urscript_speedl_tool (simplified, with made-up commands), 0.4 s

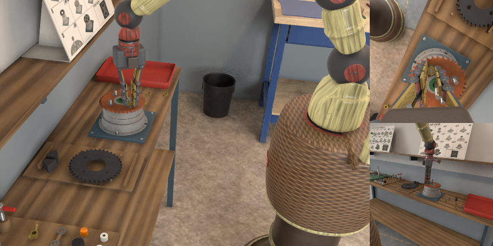R -140 673 1173, 0 100 -1, -93 0 -38, 16. Base. Camera 800, 3 54 84, 100 -6 0

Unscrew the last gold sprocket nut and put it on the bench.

speedl(in_tool([0.000, 0.000, 0.000, 0.00, -0.01, -0.02]), a=5)
rq_move(195)
set_base([0.000, 0.000, 0.000])
